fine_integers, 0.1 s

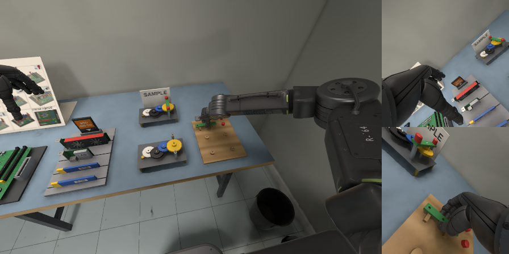R 597 -185 25, 0 0 -100, 100 0 0, 12, tips 13 26 104, 20 50 105, 5 50 105, -8 34 54, -18 33 49. L 500 305 302, 0 0 -100, -100 0 0, 81, tips 13 10 103, 18 -89 104, 3 -90 105, -11 -90 102, -24 -88 86. Base. Head -12 47. Camera 132 -16 532, 66 -14 -73, -21 -98 0
59667,-18514,2503,22225,22196,-44,1156,1264,2619,10353,2004,5046,10498,491,5025,10475,-819,3381,5408,-1797,3252,4890,49988,30511,30242,22214,-22189,-9,8060,1262,1033,10331,1775,-8902,10426,331,-8952,10525,-1056,-9012,10209,-2368,-8787,8574,0,0,0,-2089,8214

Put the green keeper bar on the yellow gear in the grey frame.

59655,-18556,2835,22223,22196,-44,0,1464,4219,9853,1813,4278,10212,491,4225,10175,-820,3382,5212,-1697,3352,4690,49992,30506,30241,22222,-22196,-2,8060,1262,1033,10330,1775,-8902,10426,330,-8952,10525,-1056,-9012,10209,-2368,-8787,8574,6,-5,2,-2067,8194
